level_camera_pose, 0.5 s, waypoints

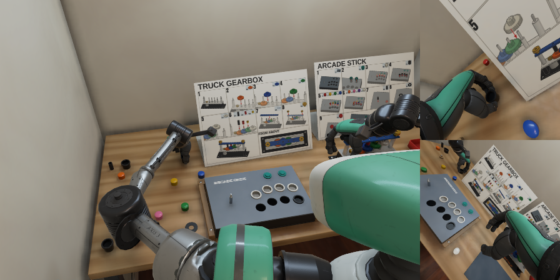R 349 584 645, 0 100 0, -51 0 86, 40, tips 15 19 124, 24 74 125, 6 74 125, -10 40 66, -22 39 59. L -109 763 843, -1 100 -1, 17 0 -99, 23, tips 15 -27 124, 24 -65 125, 7 -65 125, -10 -40 62, -21 -39 56. Base. Camera 789, -1 63 78, 100 2 0
R587646411500600500449500586040t500500500i500500500m500500500r500500500l500500500 L473691461499600499517500401023t500500500i500500500m500500500r500500500l500500500 B500500500

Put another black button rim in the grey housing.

Rt500499500r500500499 L484673453499600500513500401008t501490497i499507498m500505498r500499496l500499497
